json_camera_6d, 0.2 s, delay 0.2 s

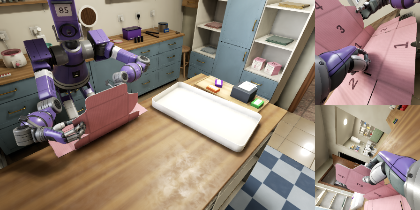R -327 74 778, 75 -49 44, 66 55 -51, 14, tips 15 33 125, 21 62 125, 4 63 126, -14 62 122. L -241 59 1067, -3 91 42, 3 -42 91, 0, tips 33 -78 94, 29 -112 121, 6 -40 64, -10 -38 59. Base. Camera 685, 3 -80 -60
{"right": {"position": [-0.327, 0.074, 0.778], "rotation": [-0.012, -0.674, -0.739, 0.661, 0.549, -0.512], "gripper": 0.014, "thumb": [0.015, 0.033, 0.125], "index": [0.021, 0.062, 0.125], "middle": [0.004, 0.063, 0.126], "ring": [-0.014, 0.062, 0.122]}, "left": {"position": [-0.241, 0.059, 1.067], "rotation": [-0.999, -0.042, 0.011, 0.028, -0.421, 0.907], "gripper": 0.000, "thumb": [0.033, -0.078, 0.094], "index": [0.029, -0.112, 0.121], "middle": [0.006, -0.040, 0.064], "ring": [-0.010, -0.038, 0.059]}, "base": [0.000, 0.000, 0.000]}

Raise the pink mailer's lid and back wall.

{"right": {"position": [-0.336, 0.068, 0.786], "rotation": [-0.037, -0.738, -0.674, 0.678, 0.477, -0.559], "gripper": 0.045, "thumb": [0.015, 0.019, 0.125], "index": [0.021, 0.078, 0.125], "middle": [0.004, 0.075, 0.125], "ring": [-0.011, 0.083, 0.120]}, "left": {"position": [-0.242, 0.065, 1.073], "rotation": [-0.999, -0.041, 0.018, 0.035, -0.452, 0.891], "gripper": 0.000, "thumb": [0.033, -0.078, 0.094], "index": [0.029, -0.101, 0.124], "middle": [0.006, -0.040, 0.064], "ring": [-0.010, -0.038, 0.059]}, "base": [0.000, 0.000, 0.000]}
